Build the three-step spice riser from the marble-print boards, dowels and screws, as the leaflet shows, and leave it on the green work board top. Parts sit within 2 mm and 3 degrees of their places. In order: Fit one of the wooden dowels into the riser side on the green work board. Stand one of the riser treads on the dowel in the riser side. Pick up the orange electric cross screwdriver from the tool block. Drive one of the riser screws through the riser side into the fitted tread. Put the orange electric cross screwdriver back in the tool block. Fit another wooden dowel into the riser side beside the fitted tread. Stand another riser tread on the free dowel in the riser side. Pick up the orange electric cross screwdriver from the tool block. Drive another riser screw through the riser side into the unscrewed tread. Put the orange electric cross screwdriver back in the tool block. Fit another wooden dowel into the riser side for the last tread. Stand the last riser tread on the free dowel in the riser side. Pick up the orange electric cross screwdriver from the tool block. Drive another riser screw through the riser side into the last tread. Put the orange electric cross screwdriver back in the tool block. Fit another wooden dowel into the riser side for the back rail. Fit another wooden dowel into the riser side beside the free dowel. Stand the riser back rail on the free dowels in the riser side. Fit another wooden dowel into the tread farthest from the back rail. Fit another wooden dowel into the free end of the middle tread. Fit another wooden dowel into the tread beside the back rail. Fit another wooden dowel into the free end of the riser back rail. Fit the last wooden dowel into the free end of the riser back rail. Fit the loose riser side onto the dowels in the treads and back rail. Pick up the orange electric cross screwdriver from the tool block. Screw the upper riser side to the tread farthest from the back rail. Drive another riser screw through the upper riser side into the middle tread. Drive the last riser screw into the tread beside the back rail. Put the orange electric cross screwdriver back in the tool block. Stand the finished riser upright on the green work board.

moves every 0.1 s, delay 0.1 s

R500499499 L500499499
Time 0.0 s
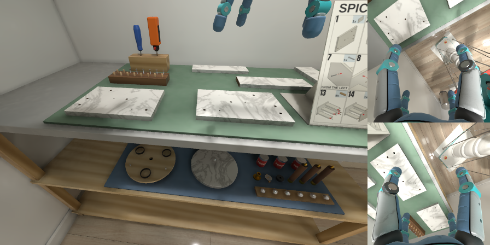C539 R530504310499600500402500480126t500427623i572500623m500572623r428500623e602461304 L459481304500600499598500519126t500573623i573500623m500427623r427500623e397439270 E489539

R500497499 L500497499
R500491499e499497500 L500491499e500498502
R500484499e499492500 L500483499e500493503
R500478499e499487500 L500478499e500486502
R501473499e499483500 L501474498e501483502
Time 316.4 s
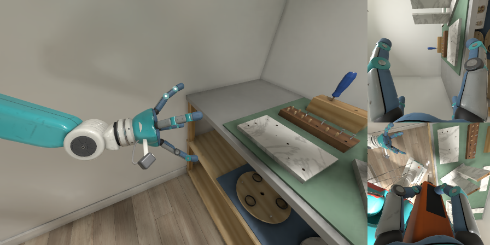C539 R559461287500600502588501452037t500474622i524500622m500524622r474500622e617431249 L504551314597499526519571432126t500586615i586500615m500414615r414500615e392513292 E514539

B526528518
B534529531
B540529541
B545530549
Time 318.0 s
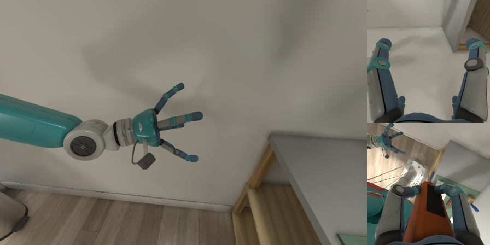C539 R559461287500600502588501452037t500474622i524500622m500524622r474500622e617430248 L504551314597499526519571432126t500586615i586500615m500414615r414500615e392513291 E514539

Rt500536475i454501460m499454454r548501452
hold
hold
B500500500
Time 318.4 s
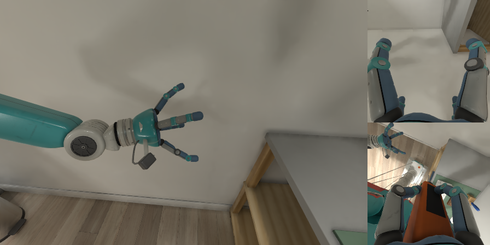C539 R559462287500600502588501452037t500474622i524500622m500524622r474500622e617431248 L504551314597499526519570432126t500586615i586500615m500414615r414500615e392513290 E514539

E492499
E471496
R498498500 L498499498 E440493
L497497496 E407489
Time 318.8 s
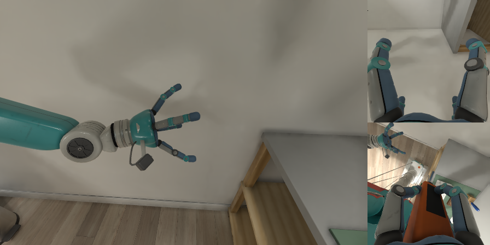C539 R557462289500600502589501455037t500474622i524500622m500524622r474500622e616431251 L501551314596500529521570432126t500586615i586500615m500414615r414500615e390513286 E512538

E379486
E359484
R501499502 E349483
E351483
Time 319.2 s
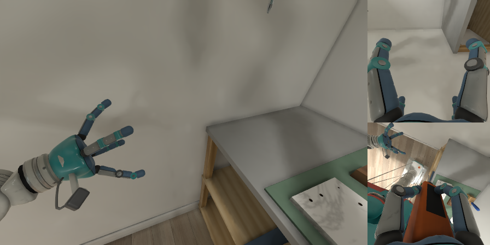C535 R523463307499600502600501500037t500474622i524500622m500524622r474500622e593432301 L462552305572499569549571449126t500586615i586500615m500414615r414500615e375514231 E486535

L501498498 E363484
R502497497 L502498499 E385486
R502498499 E417490
E451494
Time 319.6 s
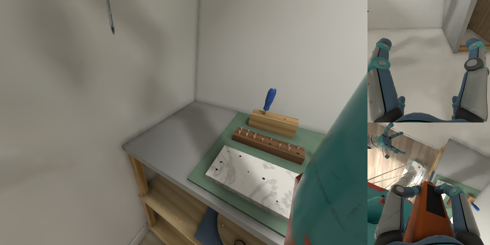C531 R474464306498600501582501557037t500474622i524500622m500524622r474500622e534433341 L425554269520499598570571486126t500586615i586500615m500414615r414500615e396515159 E451531

hold
hold
hold
hold
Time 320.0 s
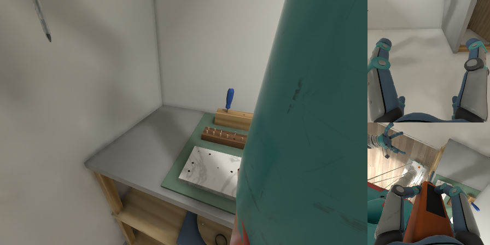C530 R461465301498600501572501570037t500474622i524500622m500524622r474500622e515434345 L419554256503499600571571498126t500586615i586500615m500414615r414500615e409516142 E441530

hold
hold
R504501505500504500500
R507505513500509500500
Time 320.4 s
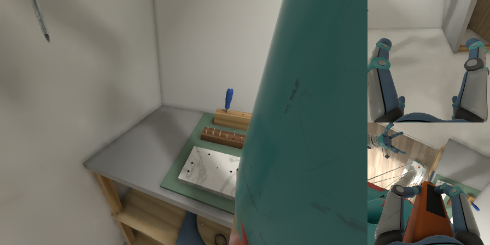C530 R461465300498600501571501570037t500474622i524500622m500524622r474500622e515434345 L419554256503499600571571498126t500586615i586500615m500414615r414500615e409516142 E441530

R513511525500517500500
R518517535499524500500
R522521539499528500500
R524521540499529500500
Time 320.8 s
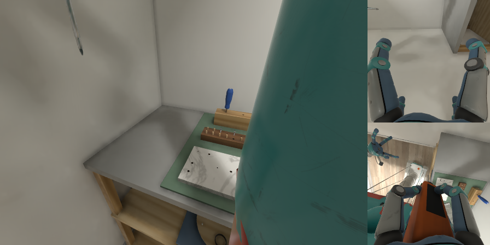C530 R466470310498600501586501551037t500474622i524500622m500524622r474500622e525437350 L419554256503499600571570498126t500586615i586500615m500414615r414500615e409516142 E441530

R526521540500530500500i454501460m499454454r547501451
R527523542500532499500i454501460m499454454r547501451
R529523542499532500500i454501460m499454454r547501451
R531524542499532500500i454501460m499454454r547501451
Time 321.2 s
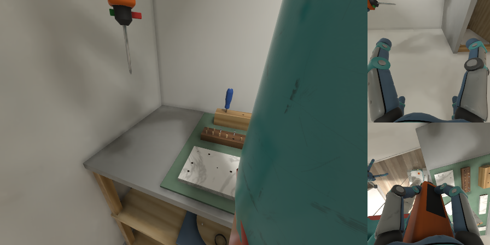C530 R477481328498600501600502508037t500474622i524500622m500524622r474500622e543443355 L419554256503499600571571498126t500586615i586500615m500414615r414500615e409516142 E441530

R532523541500532500500i454501460m499454454r547501451
R532522540500531499500i454501460m499454454r547501451
R534523540500531499500i454501460m499454454r547501451
R535523539500531500500i454501460m499454454r547501451
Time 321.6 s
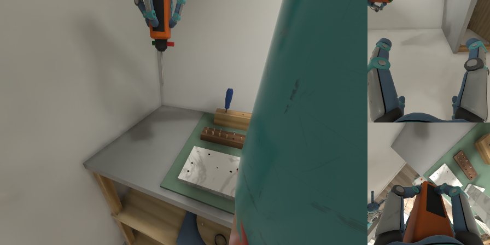C530 R490492347499600500592501461037t500474622i524500622m500524622r474500622e563447354 L419554256503499600571571498126t500586615i586500615m500414615r414500615e409516142 E441530

R535521537500530500500i454501460m499454454r547501451
R535519535500528500500i454501460m499454454r547501451
R536519534500527500500i454501460m499454454r547501451
R538520535500528500500i454501460m499454454r547501451
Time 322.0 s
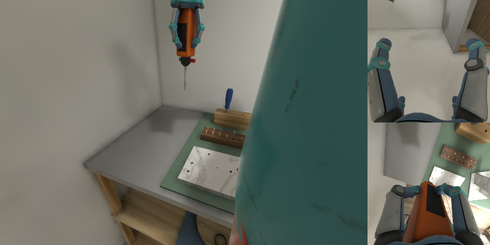C530 R505503363499600500566501425037t500474622i524500622m500524622r474500622e577448349 L419554256503499600571571498126t500586615i586500615m500414615r414500615e409516142 E441530

R540520536500528500500i454501460m499454454r547501451
R542519535500527500500i454501460m499454454r547501451
R544518532500526500500i454501460m499454454r547501451
R546518530500526500500i454501460m499454454r547501451e514502491
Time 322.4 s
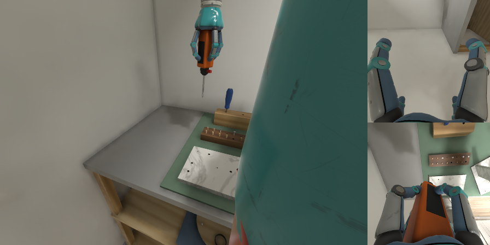C530 R522512378499600500529500404037t500474622i524500622m500524622r474500622e585447343 L419554256503499600571571498126t500586615i586500615m500414615r414500615e409516142 E441530

R548518528500526500500i454501460m499454454r547501451e512502492
R549518527500525500500i454501460m499454454r547501451
R550518526500525499500i454501460m499454454r547501451
R549516526500525499500i454501461m499454454r547501451
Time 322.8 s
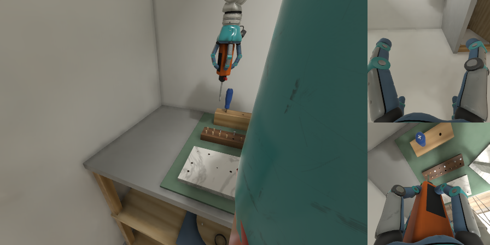C530 R542522391499600500491500400037t500474622i524500622m500524622r474500622e590447340 L419554256503499600571571498126t500586615i586500615m500414615r414500615e409516142 E441530

R547515524500523500500i454501461m499454454r547501451
R546515521501521500500i454501461m499454454r547501451
R545514517501519499500i454501461m499454454r547501451
R542511513500517499500i454501461m499454454r547501451
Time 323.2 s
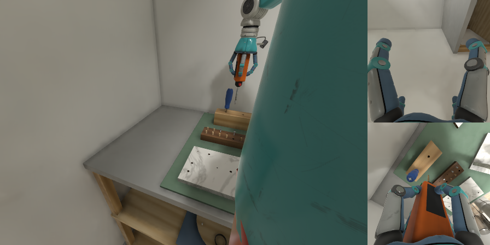C530 R563530401499600500457500410037t500474622i524500622m500524622r474500622e590447340 L419554256503499600571571498126t500586615i586500615m500414615r414500615e409516142 E441530

R531507509500513500500i454501461m499454454r547501451
R519504505501508500500i454501461m499454454r547501451
R510501502501504500500i454501461m499454454r547501451
Ri454501461m499454454r547501451
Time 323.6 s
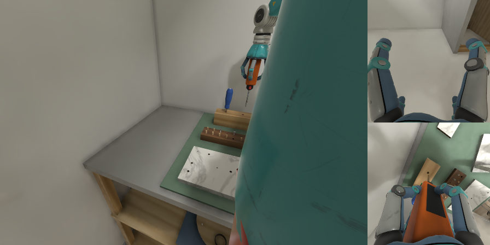C530 R577534406500600500440500420037t500474622i524500622m500524622r474500622e589449341 L419554256503499600571571498126t500586615i586500615m500414615r414500615e409516142 E441530

Rt500536476i454501461m499454454r547501451
Ri454501461m499454454r547501451
Ri454501461m499454454r547501451
Ri454501461m499454454r547501451
